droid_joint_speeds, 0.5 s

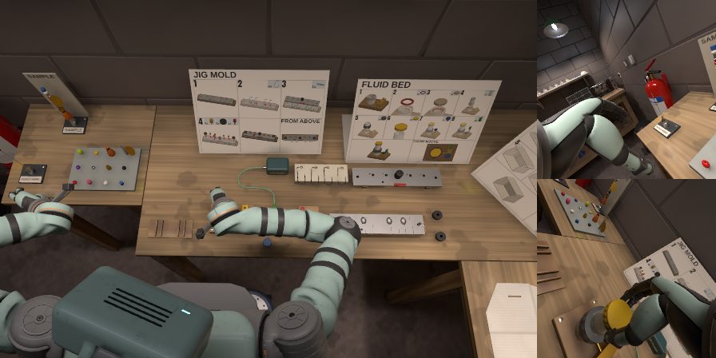R joints 51 37 -64 125 60 -107 101, 383 -38 132, 1 -3 -100, 94 33 0, 45, tips 13 7 105, 20 64 106, 5 65 106. L joints 71 92 -102 131 62 -115 -165, 389 474 186, 42 27 -87, -14 -93 -35, 72, tips 13 3 105, 19 -82 106, 5 -82 105. Torso joints 355. Base. Camera 43 -186 1187, 38 1 -93, 1 -100 0

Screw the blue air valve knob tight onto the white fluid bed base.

[0.01, 0.01, 0.01, 0.00, 0.01, 0.03, -0.05, 0.20, 0.001, -0.015, -0.001, 0.000, 0.025, 0.001, 0.000, 0.024, 0.000, 0.00, 0.00, 0.00, 0.00, 0.00, 0.00, 0.00, 0.10, 0.000, 0.000, 0.000, 0.000, 0.000, 0.000, 0.000, 0.000, 0.000, 0.000, 0.000, 0.000, 0.000]
